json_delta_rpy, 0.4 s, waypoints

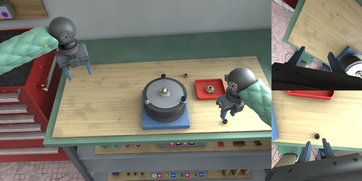R 569 -574 77, 0 0 -100, 20 -98 0, 34. L 740 -4 249, 0 0 -100, 23 -97 0, 70. Camera 57 -214 930, 63 0 -77, -10 -99 -8

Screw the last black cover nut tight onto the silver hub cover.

{"right": {"position": {"x": 1.4, "y": -1.1, "z": -48.2}, "rotation": {"roll": -0.2, "pitch": -0.2, "yaw": 6.1}}, "left": {"position": {"x": 0.1, "y": -0.1, "z": 0.0}}}
